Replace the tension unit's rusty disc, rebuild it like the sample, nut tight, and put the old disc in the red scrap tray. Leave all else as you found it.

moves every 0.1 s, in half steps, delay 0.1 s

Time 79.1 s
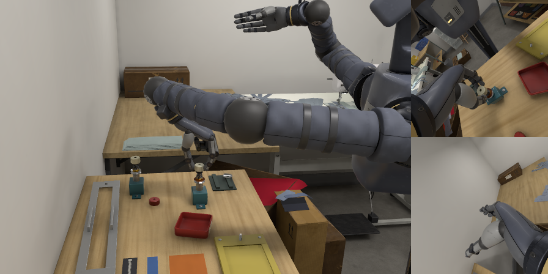C519 R530521586404517479480504598096t515488623i521606624m504606625r487607622l472604602e612550633 L497609505500600500400500496021t514473625i524437626m507437626r490459566l479461559e522561448

Lt501491498i499503499m500504498
Lt502482495i499506498m499507496r500500497l500500498
Lt502477492i498509496m499510495l501500497
Li498510497r500500497
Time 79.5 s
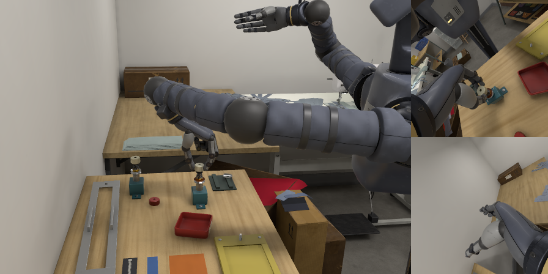C519 R529521586404517479480504598096t515488623i521606624m504606625r487607622l472604602e612550633 L497609505500600500400500496018t515470624i524438625m506438625r490459563l479461558e522561448

L500498500500496500500i498510497m500511496r500500497l501499497
L502498501500488500500t502479493
L502500501500472500500r500500497l500500498
L500500500500450500500m499511495r500500497l500500498
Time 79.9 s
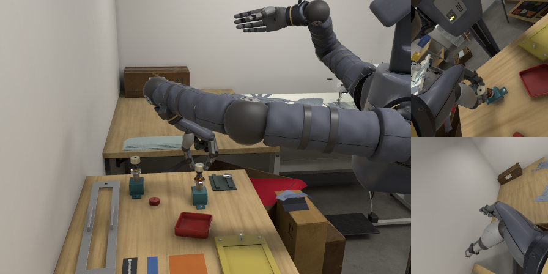C519 R529521586404517479480504598096t515488623i521606624m504606625r487607622l472604602e612550633 L497609505500600500401500485017t515470624i524438625m507438626r490459560l479460555e521561446

L500500500500422500500e501498422
L501500498500402500500r499499498l500499498
L501500498502396501500e516486391
L500500500502396501500
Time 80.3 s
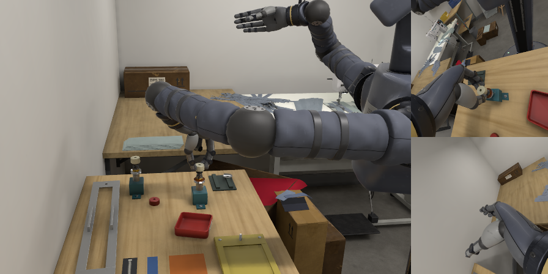C519 R529521586404517479480504598096t515488623i521606624m504606625r487607622l472604602e612550633 L497609505500600500433500426017t515470624i524438625m506438625r490459557l479460552e523560426

L500500500500396500500r500499499l500499499
L500500500500400500500e532458426
L500500500502410501500e529438453
L500498500502418501500
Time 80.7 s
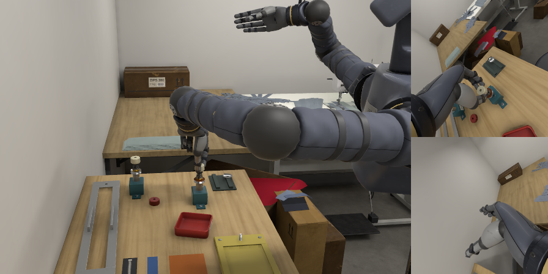C519 R530520586404517479480504598096t515488623i521606624m504606625r487607622l472604602e612550633 L497609505500600500501500400017t515470624i524438625m506438625r490458557l478459551e529551410

L500498500500426500500e525422496
L500500500500432500500
L500500500500436500500
L502500501500436500500e512450525
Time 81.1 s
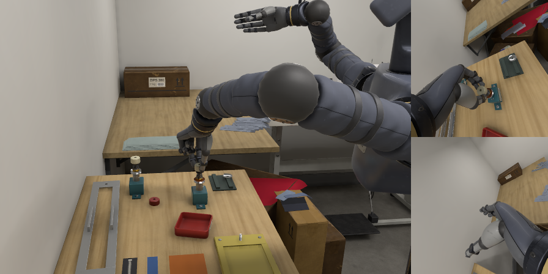C519 R530521586404517479480504598096t515488623i521606624m504606625r487607622l472604602e612550633 L497609505500600500551500414017t515470624i524438625m506438625r490458557l478459551e534534412

L502500501500434500500e498490518
L500500500500430500500e484520516
L500500500500424500500e476528526
L500500500500410500500
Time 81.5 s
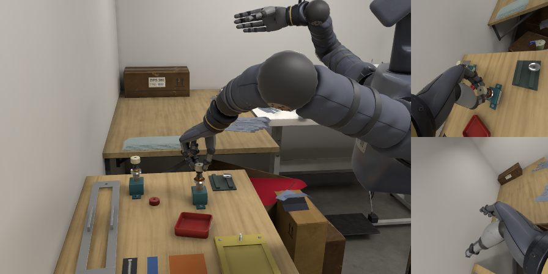C519 R529520586404517479480504598096t515488623i521606624m504606625r487607622l472604602e612550633 L497609505500600500588500452017t514470624i524438625m506438625r490458557l478459551e532535416

L500500500501400498500
L499498502498396499500t501479493i499511496r500499499e486482597
L499498502498394499500
L500498500500394500500e493496599
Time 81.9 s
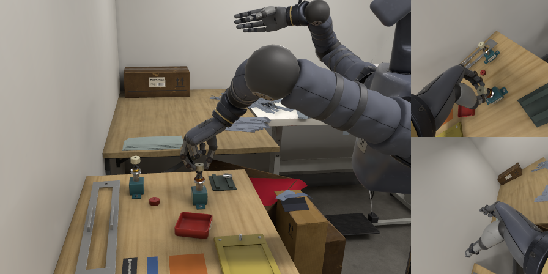C519 R530521586404517479480504598096t515488623i521606624m504606625r487607622l472604602e612550633 L497609505500600500596500527017t514470624i524439625m506438625r490457556l478459551e529533435

L500498500500394500500
L502496501499394497500e500510587
L502498501501394498500
L500498500500394500500e501524566
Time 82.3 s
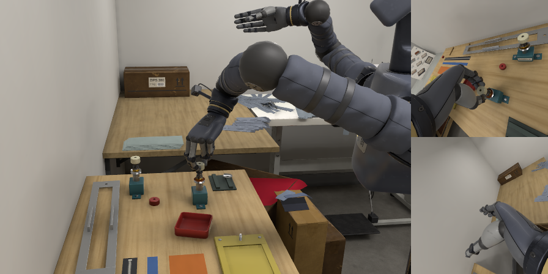C519 R530521586404517479480504598096t515488623i521606624m504606625r487607622l472604602e612550633 L497608505500600500546500589017t514470624i525439625m506438625r490457556l478459551e528536453

L500496500500408500500
L500490500500450500500
L500488500
L501486498e505486504
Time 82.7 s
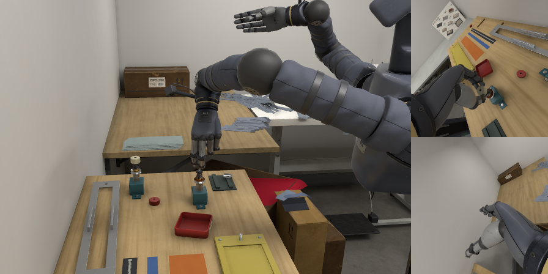C519 R529521586404517479480504598096t515488623i521606624m504606625r487607622l472604602e612550633 L497606505500600500505500600017t514470624i525439625m506438625r490457556l478459551e528539460

L503484499500500500500e507482504
hold
hold
L498500499
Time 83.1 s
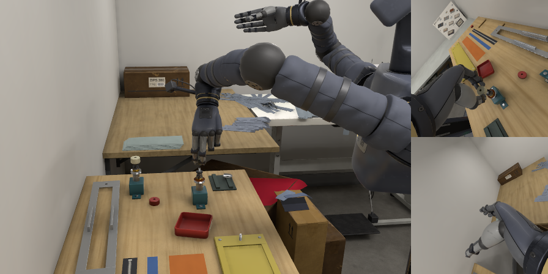C519 R530521586404517479480504598096t515488623i521606624m504606625r487607622l472604602e612550633 L497604505500600500505500600017t514470624i525439625m506438625r490457556l478459551e529536460

hold
hold
L500500500500520500500
L500498500500542500500
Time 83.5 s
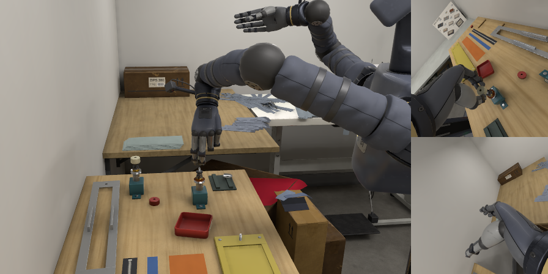C519 R530521586404517479480504598096t515488623i521606624m504606625r487607622l472604602e612550633 L497604505500600500511500599017t514470624i525439625m506438625r490457556l478459551e529536459

L501496498500562500500t503479494i497510497
L501496498500576500500e506470458
L500496500500582500500
L500498500500584500500
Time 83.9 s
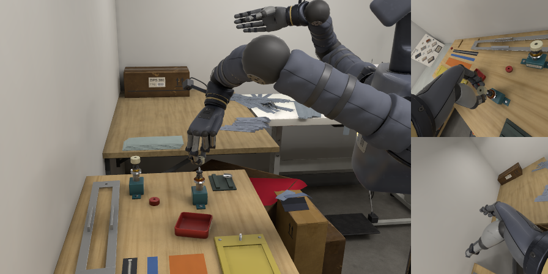C519 R530520586404517479480504598096t515488623i521606624m504606625r487607622l472604602e612550633 L497604505500600500561500579017t514470624i523438625m506438625r490457556l478459551e530530451

L500498500500584500500e506484434
L502496501500578500500
L506494500500552500500
L510490501500526500500
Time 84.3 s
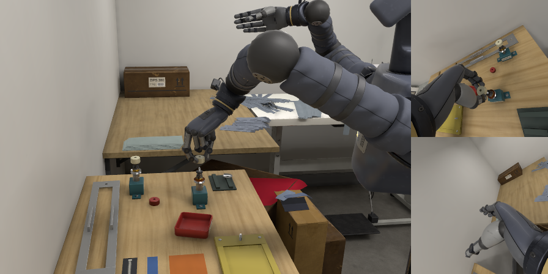C519 R530520586404517479480504598096t515488623i521606624m504606625r487607622l472604602e612551633 L498603505500600500594500535017t514470624i523438625m506438625r490457556l478459551e531528438

L524494504500520500500
L541498510500524500500e507488486
L553500512503528499500e509486486
L561500513501532498500
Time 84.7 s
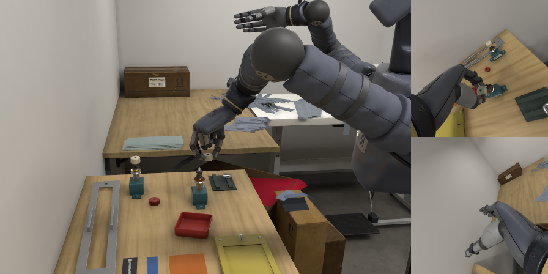C519 R530521586404517479480504598096t515488623i521606624m504606625r487607622l472604602e612550633 L506602507500600500598500517017t514470624i523438625m506438625r490457556l478459551e533526435

L562500511500534500500
L559502512500536500500
L553510512500536500500
L541520510500534500500
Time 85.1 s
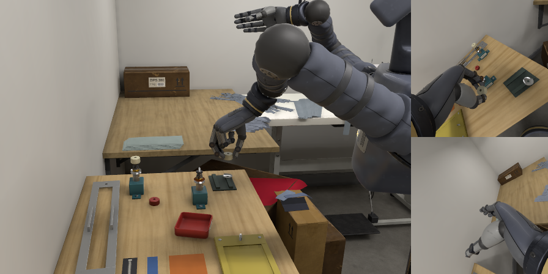C519 R530521586404517479480504598096t515488623i521606624m504606625r487607622l472604602e612550633 L519603509499600500599501490017t514470624i523438625m506438625r490457556l478459551e533525432

L524538504501534498500
L510554501501536498500e487530483
L503560499500536500500
L501562498500534500500
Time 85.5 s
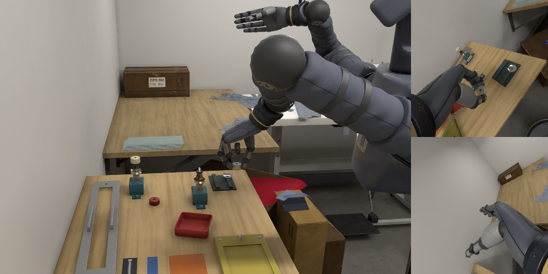C519 R529521586404517479480504598096t515488623i521606624m504606625r487607622l472604602e612550633 L522614510500600500593500463017t514470624i523438625m506438625r490457556l478459551e530531429

L500562500500534500500
L500558500500530500500
L498552499502518501500e489534496
L500548500
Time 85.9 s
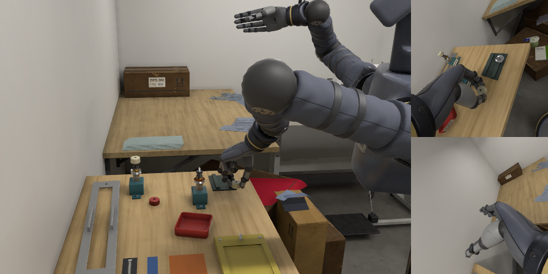C519 R529521586404517479480504598096t515488623i521606624m504606625r487607622l472604602e612550633 L522627510500600500583500445017t514470624i523438625m506438625r490457556l478459551e527540426

L502536501t502479493m500510496
L500522500500500500500
L500510500
hold
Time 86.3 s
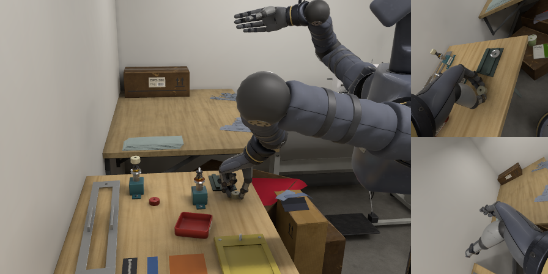C519 R530521586404517479480504598096t515488623i521606624m504606625r487607622l472604602e612550633 L522632510500600500583500444017t514470624i523438625m506438625r490457556l478459551e526545427

L501500498
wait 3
Lt501489497i499506498m500505498
Lt499500500i500501500m500501500
Lt500501500i500498500m500499500
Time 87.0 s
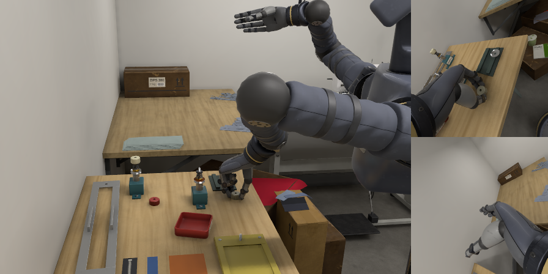C519 R530521586404517479480504598096t515488623i521606624m504606625r487607622l472604602e612550633 L522632510500600500583500444019t514471625i524438625m506437626r490457556l478459551e526545427

Lt500502500i500497500m500497500
Lt500503500i500496500m500496500
Lt501505500i500494500m500493500r500501502l500501502
Lt501503500m500495500r500503503l500501504
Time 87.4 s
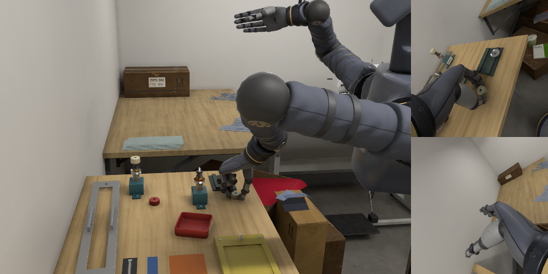C519 R530521586404517479480504598096t515488623i521606624m504606625r487607622l472604602e612550633 L522632510500600500583500444027t514475625i524433626m506433626r490457556l478459552e526545427

Lr500502506l500501503
Lr500501504l501501505
hold
L500494500r500500502l501501504
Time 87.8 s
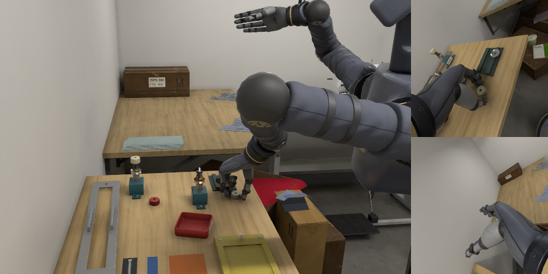C519 R530521586404517479480504598096t515488623i521606624m504606625r487607622l472604602e612550633 L522632510500600500583500444032t515476625i524430626m506430626r490460562l479461557e526545427

L500484500r500500502l500500502
L500470500r500500502
L500454500r500500502
L500438500r500500502e520452490
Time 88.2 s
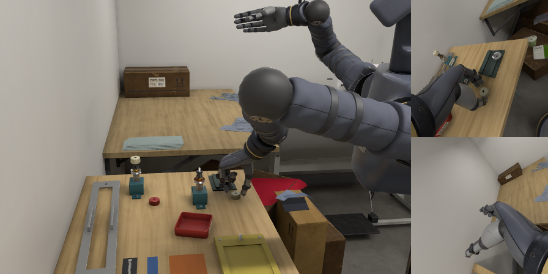C519 R529521586404517479480504598096t515488623i521606624m504606625r487607622l472604602e612550633 L522626510500600500583500444032t515477625i524430626m506430626r490460564l478461559e527541425

L500426500e526442486
L500424500e527448484
L500434500e524458485
L500448500
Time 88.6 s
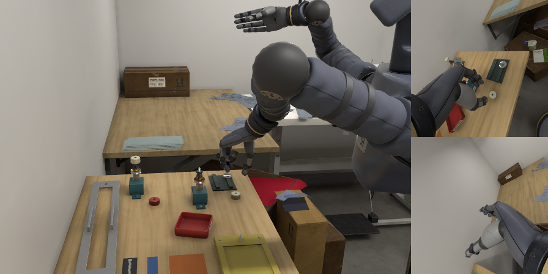C519 R530520586404517479480504598096t515488623i521606624m504606625r487607622l472604602e612550633 L522610510499600500583501444032t515477625i524430626m506430626r490460566l478461559e533529422

L500464500
L500478500
hold
hold
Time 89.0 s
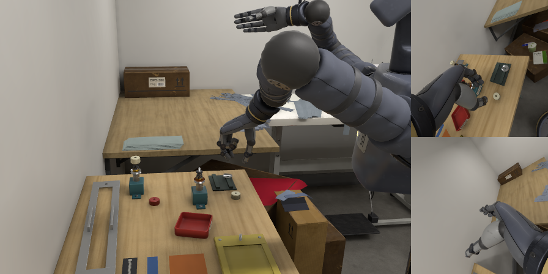C519 R530521586404517479480504598096t515488623i521606624m504606625r487607622l472604602e612550633 L523605510500600500583500444032t515477625i524430626m506430626r490460566l478461559e535527421

hold
Lt500501500i500499500m500501499
Lt500508501i499490502m499509494
Lt500521502i496477502m499522478
Lt500530499i494472499m499522463
Lt501526497i497476496m499516462
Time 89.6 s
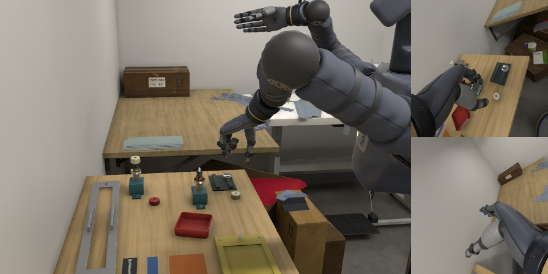C519 R530521586404517479480504598096t515488623i521606624m504606625r487607622l472604602e612550633 L522605510500600500583500444047t514491627i522412628m506447610r490460566l478461559e535527421

Li498486496
Lt500507498i496494498m501501488
Lm501500494
hold
